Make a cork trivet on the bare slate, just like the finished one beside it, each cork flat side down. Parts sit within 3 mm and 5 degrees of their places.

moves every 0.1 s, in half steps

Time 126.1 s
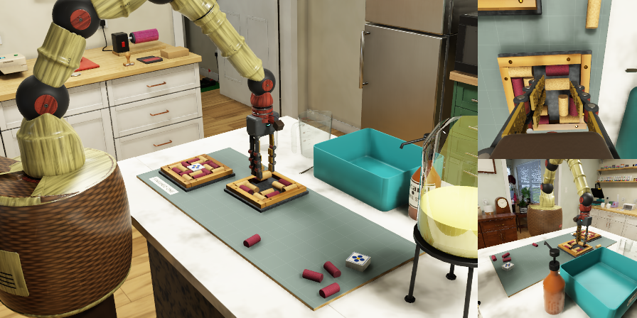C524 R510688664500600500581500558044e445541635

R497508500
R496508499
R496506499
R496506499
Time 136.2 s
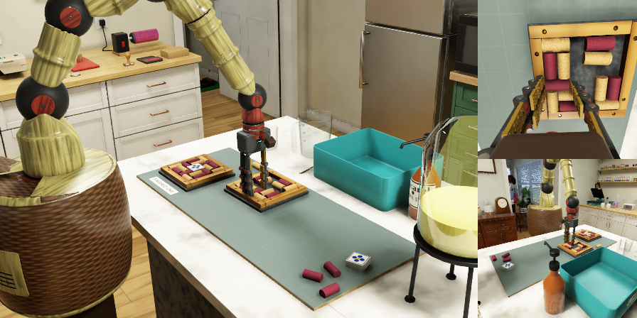C524 R502693644500600500581500558048e444539626

hold
hold
hold
hold
R497490500
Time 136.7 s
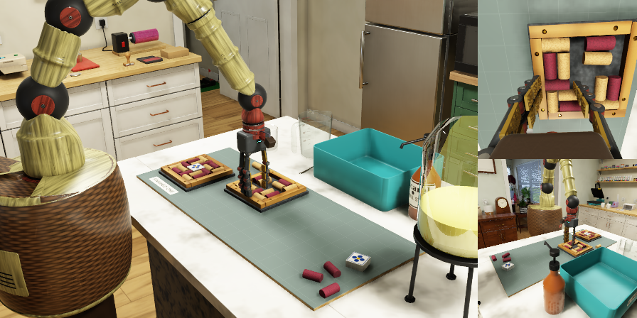C524 R502693644500600500581500558056e444539626

R499484499
R500476492499502499500
R502472479500506500500
R509474458500514500500
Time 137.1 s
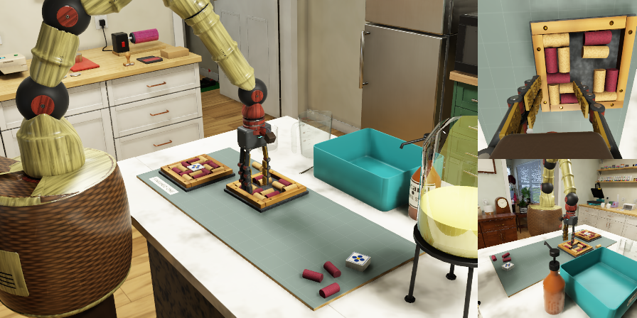C524 R503688641500600500583500555056e442536624

R516480434500522500500
R523488410500528500500
R528494394500534500500
R528498386500536500500
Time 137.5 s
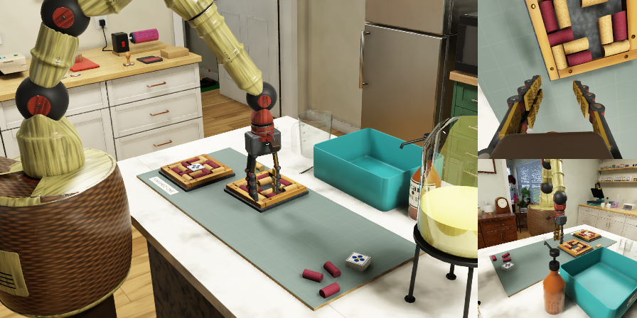C524 R509686621500600501594500535056e444535614

R531496383499536499500
R531496383499536499500
R529498384499538499500
R529498384499538499500
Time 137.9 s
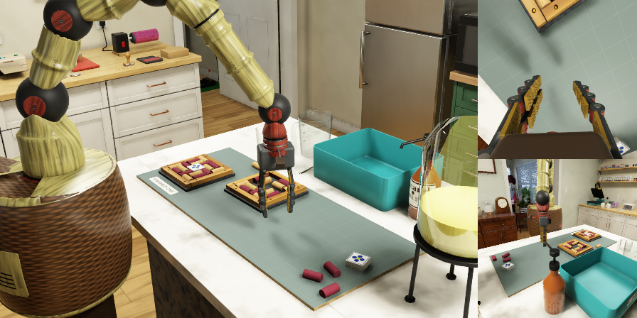C524 R516687595500600501600500507056e448537600

R529496384497538500500
R531496383497538500500
R531496383499536499500
R531496383499536499500
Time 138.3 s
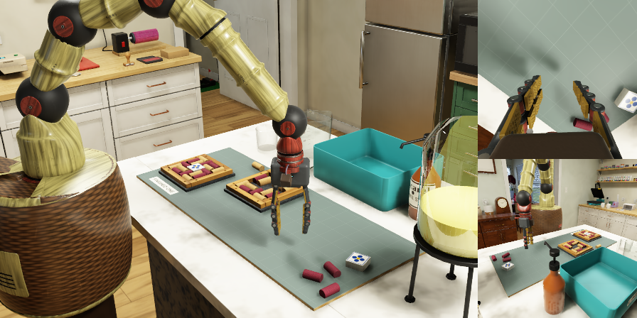C524 R523686570500600501598500479056e451542586

R529498384499538501500
R529498390497536500500
R528498397499532499500
R522498414499526499500
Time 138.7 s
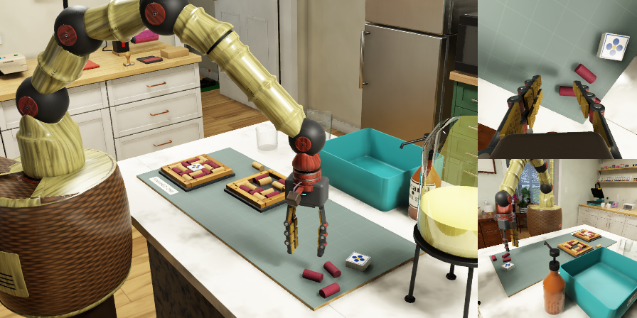C524 R529687548500600501590501457056e454549573

R513502436499520499500
R506504463499512499500
R502506484499506499500
R500506494
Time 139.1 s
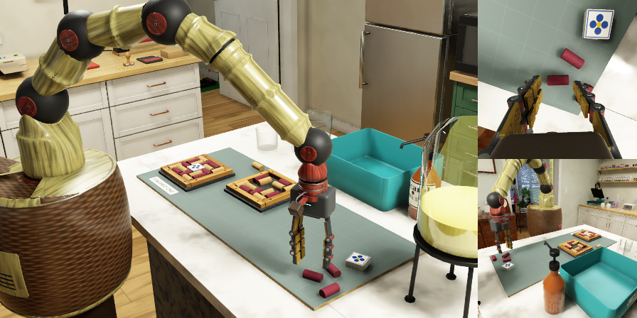C524 R532689539500600501585500448056e456553568

R499502499
R496500499
hold
hold
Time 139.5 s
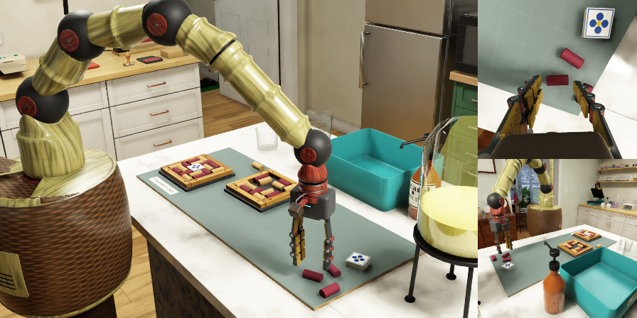C524 R532689539500600501585500448056e456553568

hold
R499508501499502501500
R499520501
R497526500
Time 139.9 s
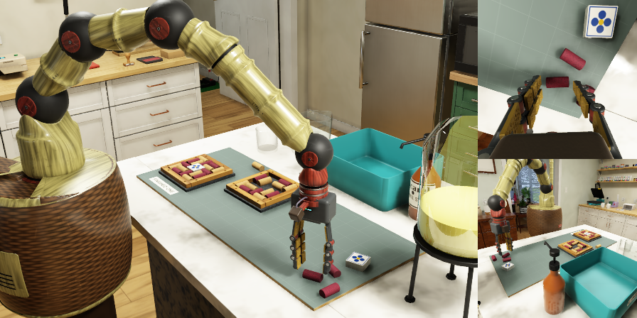C524 R532693539499600500585501447056e457555568

R497520500500500500484
R496510499
R497502500
hold
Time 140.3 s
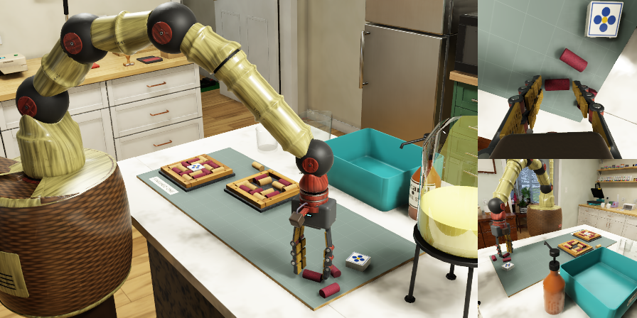C524 R532695539499600500585501447052e458558568

hold
hold
hold
hold
hold
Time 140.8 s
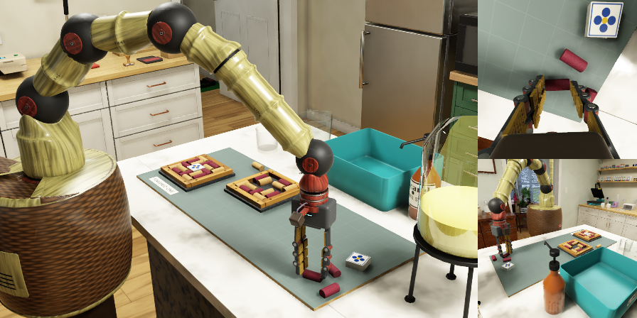C524 R532695539499600500585501447044e458558568

R496486499
R496472499
R496458501
R494452508
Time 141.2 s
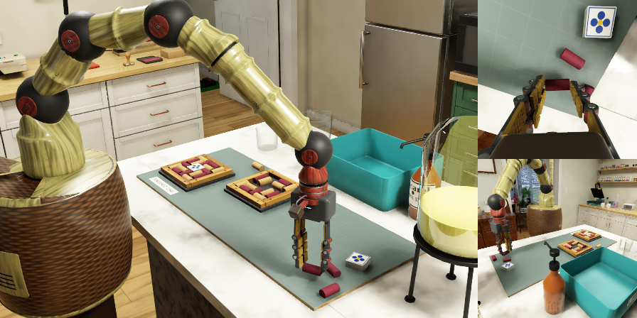C524 R532691539499600500585500447044e456554568

R493456524500502500500
R487468544500504500500
R478484572500506500500
R472492597500508500500
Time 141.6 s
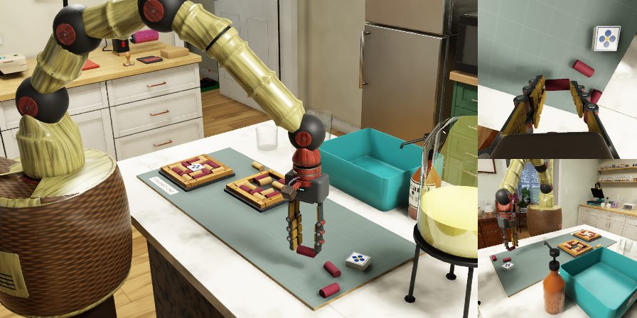C524 R529684551500600499583500444044e453547574

R469496614500510500500
R467496623503512500500
R464496626503512500500
R464496626501512501500
